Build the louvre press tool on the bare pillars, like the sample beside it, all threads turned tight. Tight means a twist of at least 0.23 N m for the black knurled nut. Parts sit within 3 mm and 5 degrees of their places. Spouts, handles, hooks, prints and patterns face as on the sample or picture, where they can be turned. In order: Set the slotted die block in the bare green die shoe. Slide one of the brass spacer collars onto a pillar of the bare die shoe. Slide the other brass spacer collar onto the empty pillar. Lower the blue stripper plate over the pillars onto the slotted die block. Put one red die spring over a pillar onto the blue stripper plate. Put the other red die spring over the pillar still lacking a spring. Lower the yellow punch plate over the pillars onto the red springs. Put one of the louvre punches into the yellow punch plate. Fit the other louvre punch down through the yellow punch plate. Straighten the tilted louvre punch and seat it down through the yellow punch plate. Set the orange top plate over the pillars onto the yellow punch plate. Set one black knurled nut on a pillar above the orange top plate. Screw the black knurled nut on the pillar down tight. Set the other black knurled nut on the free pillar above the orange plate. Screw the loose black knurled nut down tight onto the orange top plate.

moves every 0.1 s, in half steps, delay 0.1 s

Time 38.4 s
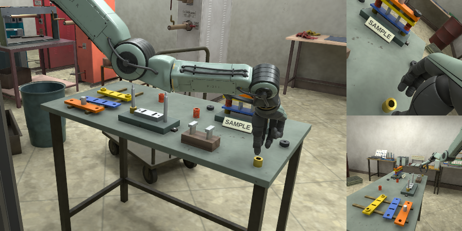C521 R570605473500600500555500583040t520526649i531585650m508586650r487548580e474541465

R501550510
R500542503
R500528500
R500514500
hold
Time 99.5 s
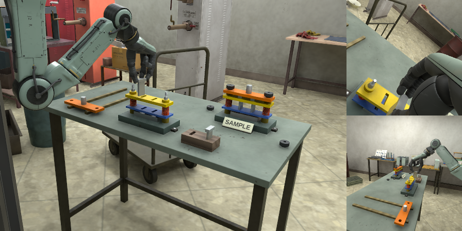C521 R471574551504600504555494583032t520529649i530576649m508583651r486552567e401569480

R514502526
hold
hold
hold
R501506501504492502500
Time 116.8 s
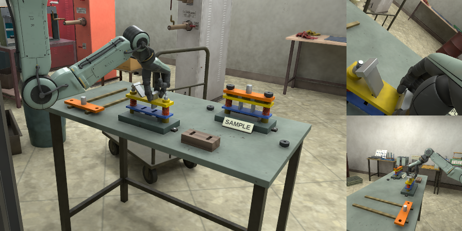C521 R485591550502600503556496583035t518527649i531580650m508583651r487548577e402569481

Rt501493499i500510500m500508499r500500501
Rt501491499i500514500m500511499r500500502
R500500500t501494499i500510500m500506499
Rt500499500i500503500m500502500
R500500500t500508500i500495500m500495500
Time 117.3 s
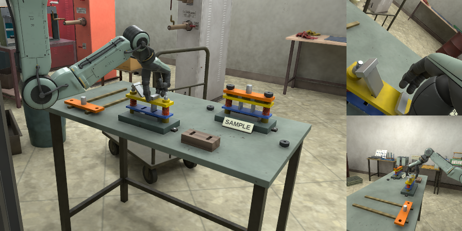C521 R485591550502600503556496583056t519519649i531594650m508593650r487548579e402569481

R501498499t500507500i500495500
R503496497t500506500i500495500m500495500
Rt500504500i500495500m500495500
Rm500495500
Rt500503500i500495500m500495500
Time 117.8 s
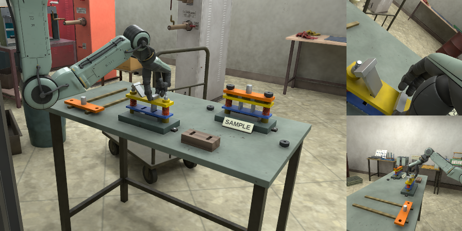C521 R485591550502600503556496583041t519526649i531586650m508586650r487548579e403569481

Rt500499500i500495500m500499500
Ri500495500
R499500499t500506499i500499500m500497499
R499498499t501513498i499498499m500494498r500500497
R499496499i499497499r500500496
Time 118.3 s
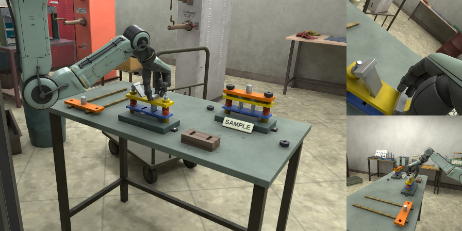C521 R485591550502600503556496583038t519527649i531583650m508584650r487548579e403569481

R499494501499500496500t501512498i499495499m500493498
R498494504495500486500i499494499r500500497
R497498506493500484500t501513497i499493499m500492498r500500497
R497500503496500490500t501515497r500500497
R500502500t501516496i499493498r500501497
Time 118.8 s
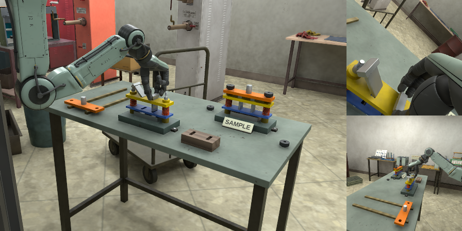C521 R485590550511599499555495583036t520528649i531583650m508584650r487548573e400569479

R501506501m499492497r500501497
R500506500r500501497
R500506500r500501497
hold
R500502500
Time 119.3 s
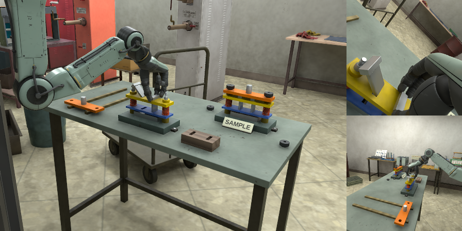C521 R485592550511599499555495583036t520528649i531583650m507583650r487550569e399569479

Rr500502499
hold
hold
Rt500509499i500496500m500496499
Rt500501500i500499500m500499500r500499500
Rt500499500i500501500m500501500
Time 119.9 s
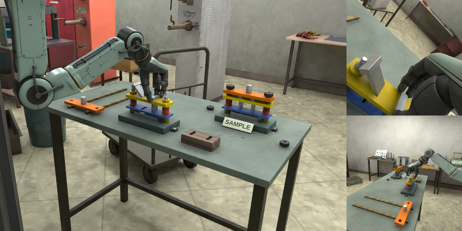C521 R485592550511599499555495583036t520528649i531583650m507584650r487552568e399569479

hold
Rt500499500i500501500m500501500
Ri500501500m500501500
Rt500496500i500505500m500505500
Rt500492500i500508500m500508500r500498505
Rr500499506
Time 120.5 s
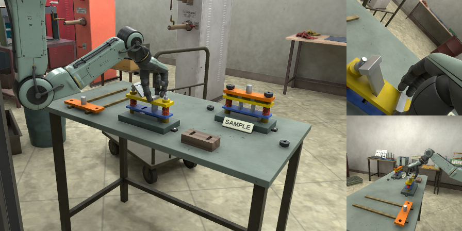C521 R485592550511599499555494583044t520524649i531587650m507588650r487551568e399569479

Rt500496500r500500508
Rt500500499m501501500r500499507
Rt500501500
R500494500499500499500r500499503
R497482503496500496500r500500502
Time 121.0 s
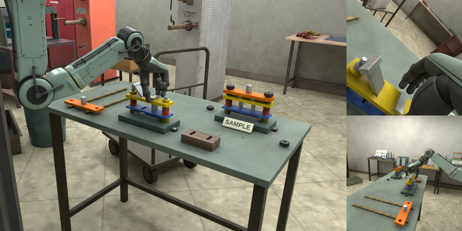C521 R485591550512599499555494583054t520519649i531592650m508593650r487548579e399569479

R489474508492500489500
R476474515486500480500
R467478521482500476500
R464482523482502476500
R463488525482502476500
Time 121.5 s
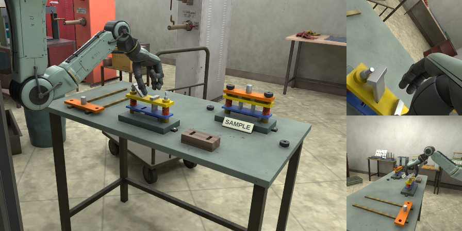C521 R480585553527595487555495584054t519519649i531592650m508593650r487549580e399569477

R464492526484500477500
R464494526484500477500
R463496525482500476500
R461500526482500476500
R460502527484500474500
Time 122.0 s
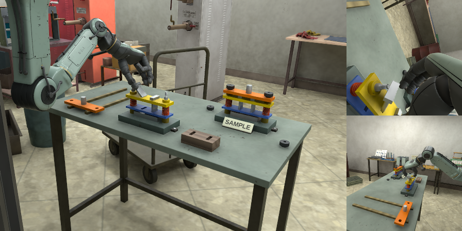C521 R470583560549583472554496584054t519519649i531592650m508593650r487549580e402569474

R467508523482500476500
R477518516484500477500
R489516508489500486500
R496506501496500496500
R500500500
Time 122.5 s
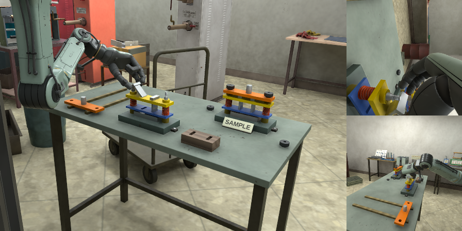C521 R464585564564567462554497584054t519519649i531592650m508593650r487549580e405569477

hold
Rt500501500i500499500m500499500
Rt500504500i500496500m500495500
Rt500505500i500495500m500494500
Rt500505500i500495500m500494500
Rt500504500i500495500m500494500
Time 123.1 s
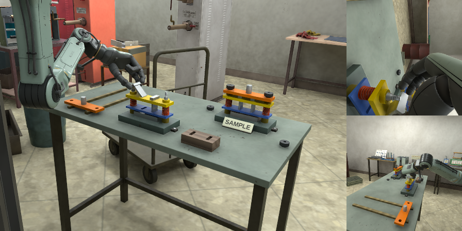C521 R464585564563567462554497584048t520522649i531589650m508589650r487549580e405569477

Rt500504500i500495500m500494500
Rt500504500i500495500m500494500
Rt500499500i500495500m500499499
Rt500501500i500499500m500498499
Rt500508498i499498499m500496498r500500499
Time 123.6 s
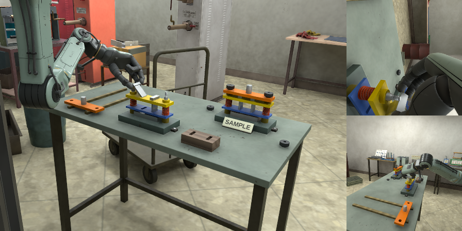C521 R464585564563567462554497584039t520525649i531582650m508583650r487549580e405569477

Rt501514498i499496499m499493499r500500496
hold
Rt501511498m500493498r500500496
Rt501512498i499494499r500500497
Rt501514497m500492497r500500497
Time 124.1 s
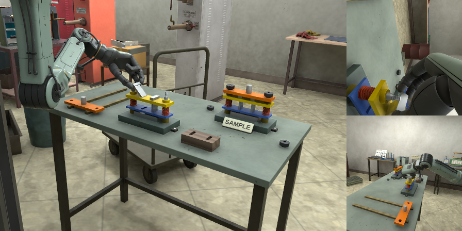C521 R464585564563567462554497584037t520527649i531582650m508583650r487549575e405569477

Rr500500497
Rr500501497
Ri499494498r500501497
Rt501515496i499493498m500491497r500501497
Rr500501497
R503496497503500503500t501516497
R504492496507500510500t501513498i500495499m499493498r500501498
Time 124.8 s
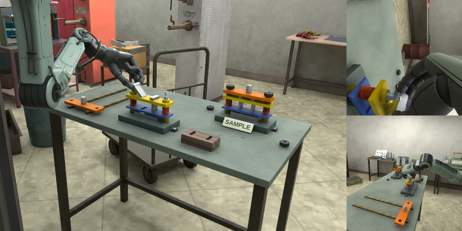C521 R464585564563568462554497584036t520527648i531582650m508582650r487550569e405569477

R509488495511500517500t501512498r500501499
R513484490516500523500t501514497
R514482489521498527500t500516497i499494499m500492498
R516480488522498529500
R519480488521500530500m500491497
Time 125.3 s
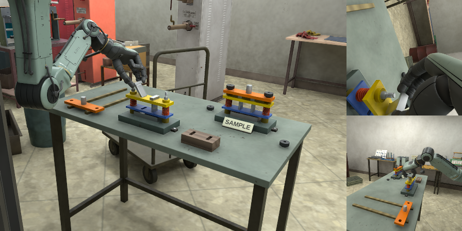C521 R466582563550582472554496584036t520527649i531582650m508583650r487551567e403569476

R520482486521500530500
R520484486522500529500
R520488486521500527500
R520490486521500527500
R520490486518500527500
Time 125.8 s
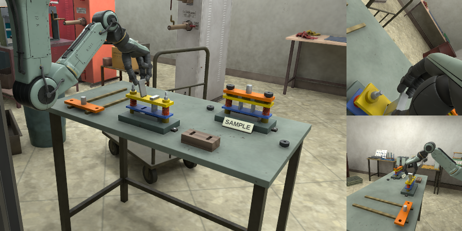C521 R470579560524597491555495584035t520528649i531582650m508583650r487551567e402569478

R517492489515500522500
R513496493512500516500
R506498494507500510500
hold
hold
